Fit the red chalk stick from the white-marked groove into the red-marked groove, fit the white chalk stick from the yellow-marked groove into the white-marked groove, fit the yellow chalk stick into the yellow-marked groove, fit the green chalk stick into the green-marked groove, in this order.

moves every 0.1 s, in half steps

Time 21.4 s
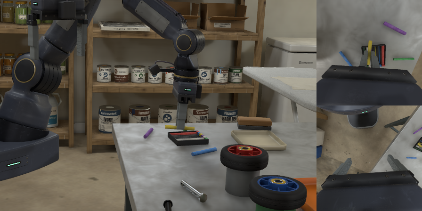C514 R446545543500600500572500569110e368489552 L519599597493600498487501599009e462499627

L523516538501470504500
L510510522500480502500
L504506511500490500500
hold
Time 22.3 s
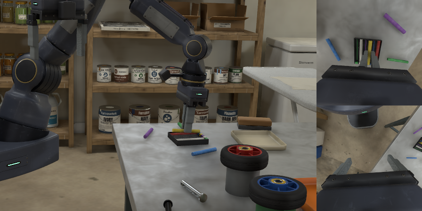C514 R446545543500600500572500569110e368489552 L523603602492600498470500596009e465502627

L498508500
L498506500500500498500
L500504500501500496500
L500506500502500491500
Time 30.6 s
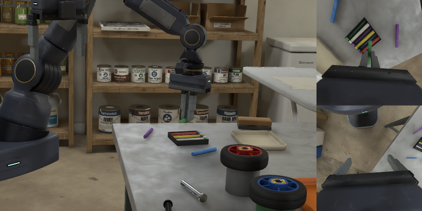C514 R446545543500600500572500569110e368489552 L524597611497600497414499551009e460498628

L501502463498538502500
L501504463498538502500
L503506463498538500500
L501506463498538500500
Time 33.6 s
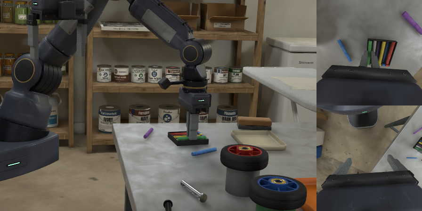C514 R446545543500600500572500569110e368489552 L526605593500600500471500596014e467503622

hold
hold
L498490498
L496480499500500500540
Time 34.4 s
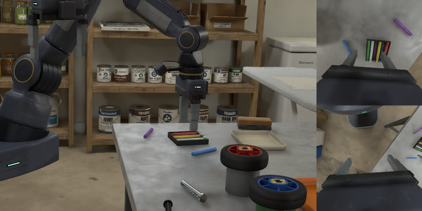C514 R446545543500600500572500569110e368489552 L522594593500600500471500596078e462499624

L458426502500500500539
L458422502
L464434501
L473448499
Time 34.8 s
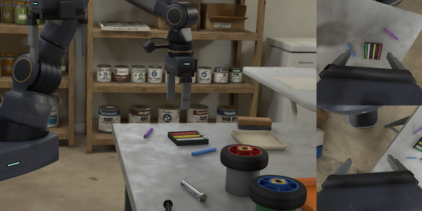C514 R446545543500600500572500569110e368489552 L515580593500600500471500596110e452494630

L484466499
L492482499
hold
L496498501
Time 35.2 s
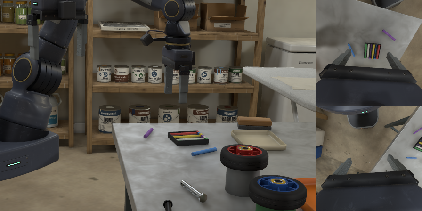C514 R446545543500600500572500569110e368489552 L514577593500600500471500596110e449493631

hold
hold
hold
hold
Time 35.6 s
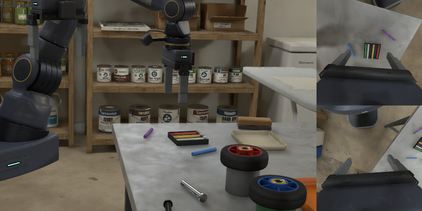C514 R446545543500600500572500569110e368489552 L513577593500600500471500596110e449493631

hold
hold
hold
hold
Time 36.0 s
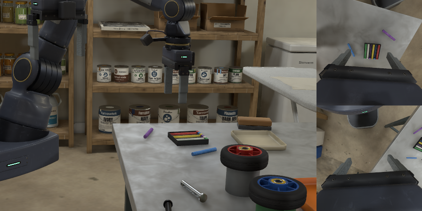C514 R446545543500600500572500569110e368489552 L513577593500600500471500596110e449493631

done
